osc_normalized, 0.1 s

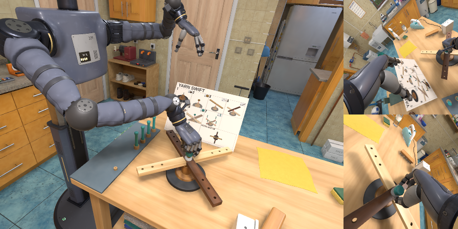R 625 -16 139, 0 0 -100, 98 -21 0, 20, tips 15 23 124, 16 72 125, 6 45 62, -11 42 56, -22 42 51. L 477 262 479, 0 0 -100, -100 0 0, 96, tips 15 12 123, 21 -106 124, 4 -106 125, -13 -107 122, -28 -104 102. Base. Camera 752 -606 648, -31 81 -50, 91 40 8

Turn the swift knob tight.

[0.000, 0.006, -0.001, -0.007, 0.003, 0.297, 0.52, 0.000, 0.000, 0.000, 0.000, 0.000, 0.000, 0.000, -0.006, 0.013, 0.001, -0.008, 0.008, 0.000, 0.000, 0.000, 0.000, 0.000, 0.000, 0.000, 0.000, 0.000, -1.00, 0.000, 0.000, 0.000, 0.000, 0.000, 0.000, 0.000, 0.000, 0.000, 0.000, 0.000, 0.000, 0.000, 0.000, 0.000, 0.000, 0.000, 0.000]
